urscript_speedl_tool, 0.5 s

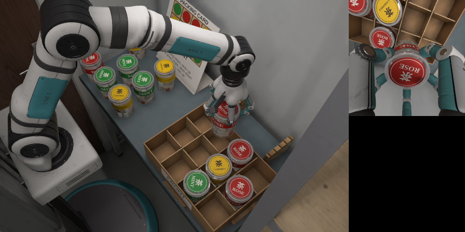R 146 864 552, 1 100 0, -2 0 100, 83, tips 0 -49 146, 47 -15 146, 29 40 147, -29 40 146, -46 -15 146. Base. Camera 1155, -2 85 52, 100 2 0

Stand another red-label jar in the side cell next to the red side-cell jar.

speedl(in_tool([-0.001, -0.003, 0.102, 0.00, 0.02, 0.00]), a=5)
rq_move(145)
set_thumb([0.000, 0.000, 0.000])
set_index([0.000, 0.000, 0.000])
set_middle([0.000, 0.000, 0.000])
set_ring([0.000, 0.000, 0.000])
set_little([0.000, 0.000, 0.000])
set_base([0.000, 0.000, 0.000])
